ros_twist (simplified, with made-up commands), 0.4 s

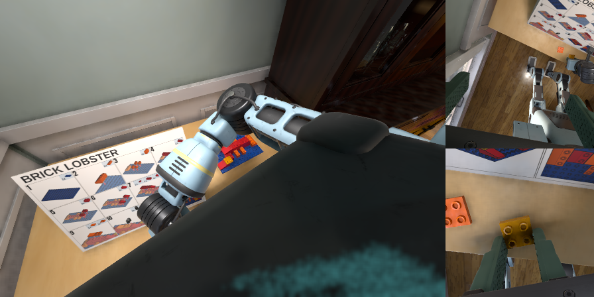R 307 23 26, 0 0 -100, 15 -99 0, 31. L 371 332 633, 0 0 -100, 0 -100 0, 110. Base. Head -35 54. Camera 150 -42 611, 48 -34 -81, -58 -82 0

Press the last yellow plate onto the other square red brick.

right_twist: {linear: {x: -0.002, y: -0.002, z: 0.198}, angular: {x: -0.01, y: -0.02, z: -0.23}}
right_gripper: {position: 0.000}
left_twist: {linear: {x: 0.000, y: 0.000, z: 0.000}, angular: {x: 0.00, y: 0.00, z: 0.00}}
left_gripper: {position: 0.110}
cmd_vel: {linear: {x: 0.000, y: 0.000}, angular: {z: 0.000}}
head: {pan: 0.00, tilt: 0.00}
